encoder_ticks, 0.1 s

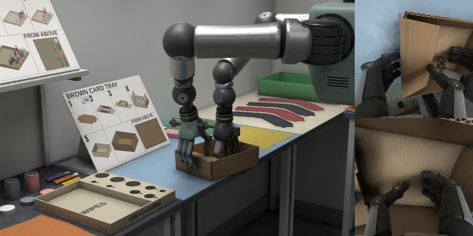R joints 91 10 -120 94 -62 -2 -92, 471 -36 18, 0 -3 -100, -7 -100 3, 26, tips 0 -20 142, 23 24 145, 0 24 145, -23 25 145. L joints 92 28 -116 95 -54 10 -130, 508 80 60, -9 -24 -97, -29 -92 26, 57, tips 0 37 144, 23 -38 147, 0 -37 147, -23 -37 147. Torso joints 765. Base. Camera -358 1613 646, 51 -82 -25, -85 -52 -1
3079,2158,687,3119,1338,2026,1005,26,0,-20,142,23,24,145,0,24,145,-23,25,145,3099,2362,729,3127,1434,2163,572,57,0,37,144,23,-38,147,0,-37,147,-23,-37,147,765,0,0,2048

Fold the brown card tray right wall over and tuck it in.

3069,2156,680,3110,1345,2023,999,38,0,-29,145,23,27,146,0,27,147,-23,28,146,3098,2359,728,3123,1433,2164,571,58,0,39,145,23,-37,147,0,-37,147,-23,-37,147,764,0,0,2048
